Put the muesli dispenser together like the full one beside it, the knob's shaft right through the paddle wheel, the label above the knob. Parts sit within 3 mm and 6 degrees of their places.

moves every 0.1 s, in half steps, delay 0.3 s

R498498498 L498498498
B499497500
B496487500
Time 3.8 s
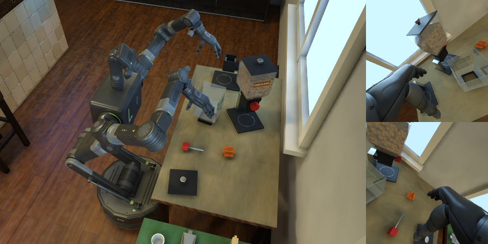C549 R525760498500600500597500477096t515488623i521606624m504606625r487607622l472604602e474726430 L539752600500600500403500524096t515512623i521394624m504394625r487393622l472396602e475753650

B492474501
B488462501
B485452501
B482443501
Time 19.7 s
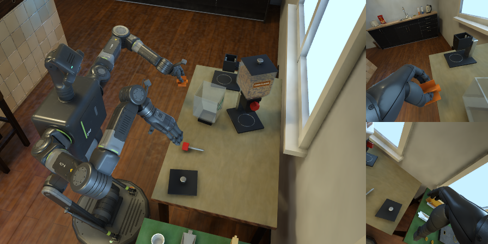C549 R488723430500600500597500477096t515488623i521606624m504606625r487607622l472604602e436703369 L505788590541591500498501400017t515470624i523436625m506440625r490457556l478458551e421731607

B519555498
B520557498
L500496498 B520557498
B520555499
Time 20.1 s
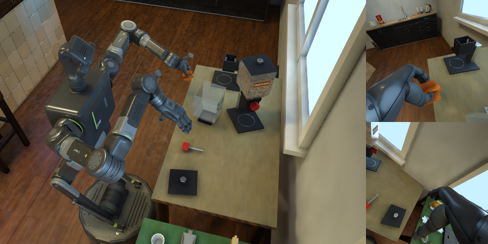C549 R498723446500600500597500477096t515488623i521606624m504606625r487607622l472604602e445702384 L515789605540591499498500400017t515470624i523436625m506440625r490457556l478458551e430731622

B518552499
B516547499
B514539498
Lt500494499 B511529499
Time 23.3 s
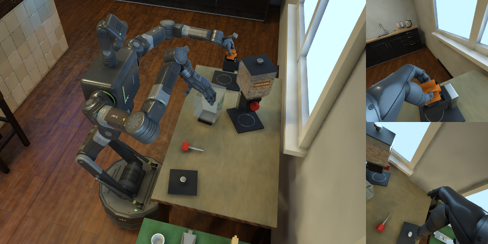C549 R522723483499600500597500476096t515488623i521606624m504606625r487607622l472604602e468702421 L582780646541591498476508403016t514469624i524437625m506440625r490457556l478458551e481745648

hold
L496496501
hold
hold
hold
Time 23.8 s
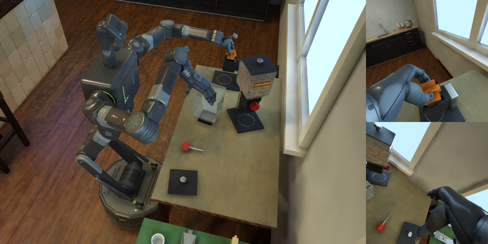C549 R522723483499600500597501476096t515488623i521606624m504606625r487607622l472604602e468703421 L582780645541591498476509403017t514470624i524436625m506440625r490457556l478458551e481745649

L498498498502498500500
L500502500506496499500
L500506500510494500500
L500508500512494501500
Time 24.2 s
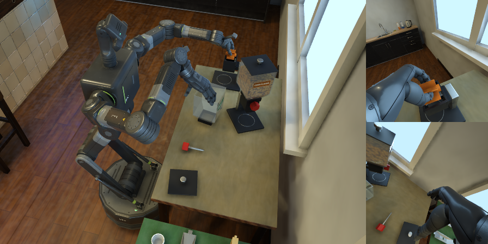C549 R522723483499600500597500476096t515488623i521606624m504606625r487607622l472604602e468703421 L582780646541591498476509403017t514470624i524436625m506440625r490457556l478458551e481745649

L500508500510494502500
L500508500508494502500
L500508500
L498508498
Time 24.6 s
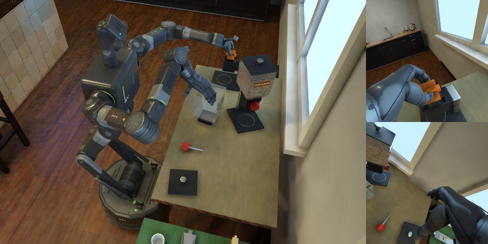C549 R522723483499600500597501476096t515488623i521606624m504606625r487607622l472604602e468703421 L582782646541591505480515403017t514470624i524436625m506440625r490457556l478458551e482746647

L498508500
L498506498
L496504499
hold
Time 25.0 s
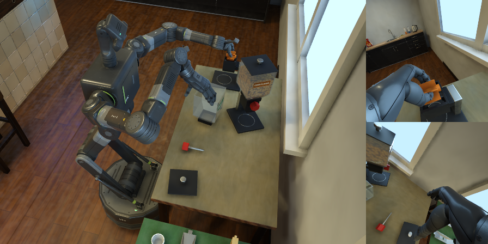C549 R522723483499600500597501476096t515488623i521606624m504606625r487607622l472604602e468703421 L582784647540591508482517403017t514470624i524436625m506440625r490457556l478458551e484747646

L496500497t502493498e502494500
L498500498
L496500499
L494500501
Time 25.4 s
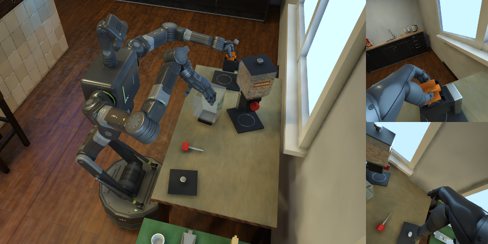C549 R522723483499600500597500476096t515488623i521606624m504606625r487607622l472604602e468703421 L582786647540591508482517403017t514470624i524436625m506440625r490457556l478458551e484748646

L496504499
L498506500
L498508498
L498508498
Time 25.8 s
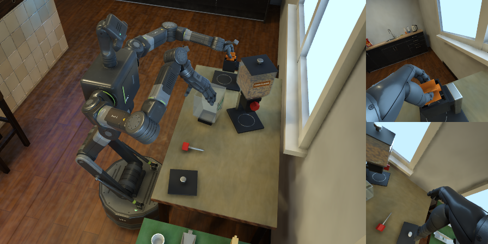C549 R522723483499600500597501476096t515488623i521606624m504606625r487607622l472604602e468703421 L582786647540591508482517403017t515470624i523436625m507440625r490457556l478458551e484747646

L498508498
L496510499
L496510499
L496510497
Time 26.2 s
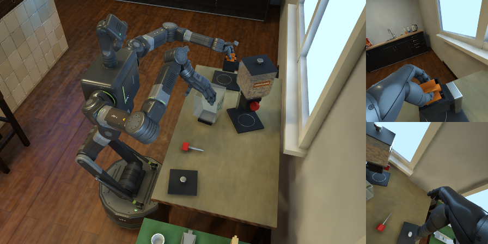C549 R522723483499600500597500476096t515488623i521606624m504606625r487607622l472604602e468703421 L582789647540591508482517403017t515470624i523436625m507440625r490457556l478458551e484748646

L498508498
L498508498
L498506500
hold
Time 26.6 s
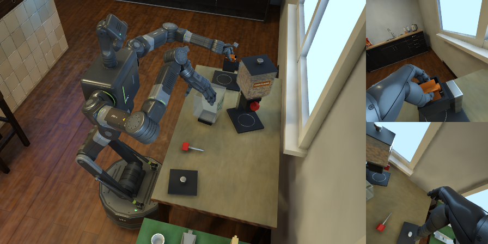C549 R522723483499600500597500476096t515488623i521606624m504606625r487607622l472604602e468703421 L582791647540591508482517403017t515470624i523436625m507440625r490457556l478458551e484748646

hold
hold
hold
Lt500494499i500503500
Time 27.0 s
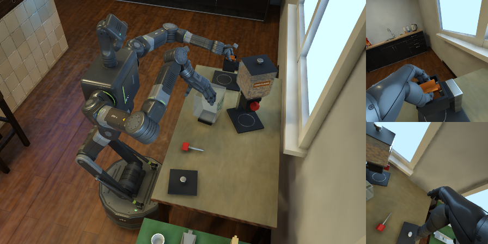C549 R522723483499600500597501476096t515488623i521606624m504606625r487607622l472604602e468703421 L582793647540591508481517403017t515470624i524436625m507440625r490457556l478458551e484749646

Lt500498500i500501500m500501500
Lt500501500i500499500m500499500
L498494500t500501500m500498500
L498490502t500499500i500501500m500501500
L498484502t500500499i500500499m500500499
L498480502t500502500i500498500m500498500
L498476502t500508500i500490500m500488500r500501502l500501502
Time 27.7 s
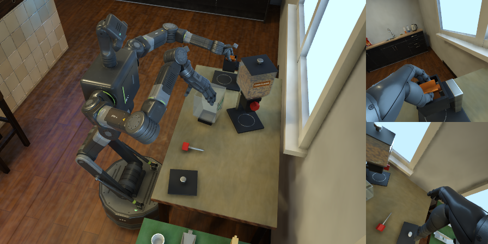C549 R522723483499600500597500476096t515488623i521606624m504606625r487607622l472604602e468703421 L582793647540591508481517403020t515471624i524435625m507439625r490457556l478458551e484749646

L498474500t500509500r500501504l500501503
L498468498t500506500l501503504
L496464497t500501500i500499500r500501506l501501505
L485460495i500502500
